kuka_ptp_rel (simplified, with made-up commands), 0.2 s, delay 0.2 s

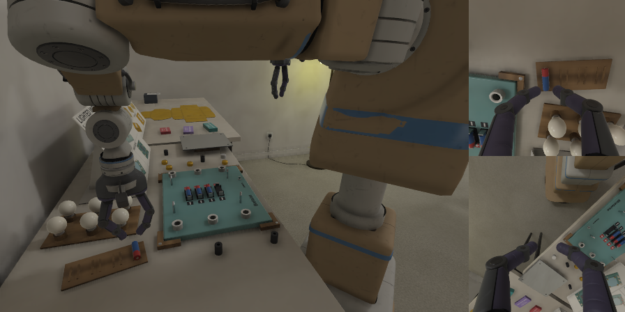R joints 134 30 -116 118 -70 31 85, 341 -225 290, 0 0 -100, 0 100 0, 29, tips 0 -23 146, 0 23 147. L joints 95 48 -119 91 -64 2 14, 396 383 66, 0 0 -100, 49 87 0, 18, tips 0 17 146, 0 -17 147. Torso joints 544. Base. Camera -22 611 425, 51 -77 -39, -83 -56 1

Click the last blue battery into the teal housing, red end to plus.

L: PTP_REL {A1 -3.44, A2 -1.51, A3 -0.26, A4 -3.03, A5 2.76, A6 -0.86, A7 -1.08}
L: GRIP(23.0)
